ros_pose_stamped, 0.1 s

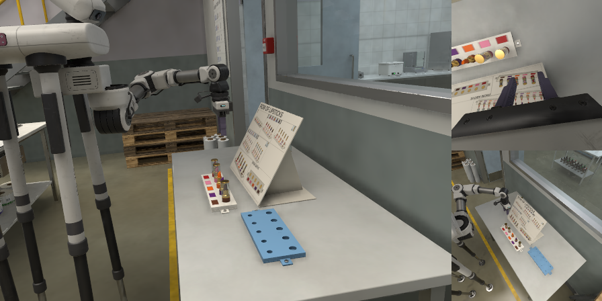R 627 100 174, 0 0 -100, 0 100 0, 44. Base. Camera 432 -1237 459, 14 95 -26, 98 -17 -7
pose: {position: {x: 0.6270, y: 0.1003, z: 0.1739}, orientation: {x: -0.001, y: 1.000, z: 0.001, w: 0.001}}
gripper: {position: 0.0442}
base: {forward: 0.0000, left: 0.0000, turn_left: 0.000}

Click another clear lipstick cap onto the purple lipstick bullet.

pose: {position: {x: 0.6275, y: 0.1006, z: 0.1733}, orientation: {x: -0.001, y: 1.000, z: 0.001, w: 0.001}}
base: {forward: 0.0255, left: 0.0352, turn_left: 0.000}
